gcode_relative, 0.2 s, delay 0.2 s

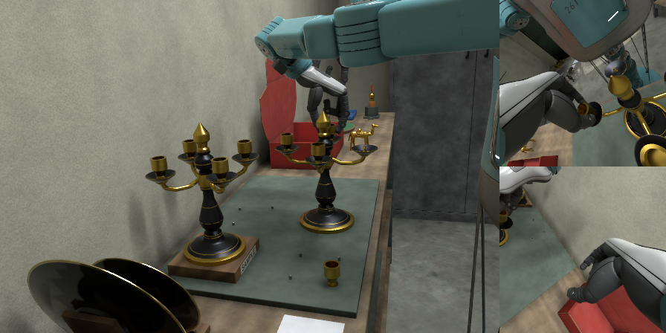R 470 -302 264, 0 0 -100, 95 32 0, 28, tips 15 17 124, 15 76 125, 6 44 74. L 438 -92 200, 0 0 -100, 94 33 0, 10, tips 16 -29 124, 16 -65 125, 7 -45 63. Camera 288 810 408, 34 -89 -30, -94 -33 -8

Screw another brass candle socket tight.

T2 G91 G1 X-0.8 Y-0.6 Z0.1 A0.1 B0.0 C16.6 S12.9
T2 M100 (thumb) 0.8 3.2 0.6
T2 M100 (index) -0.5 -2.8 0.5
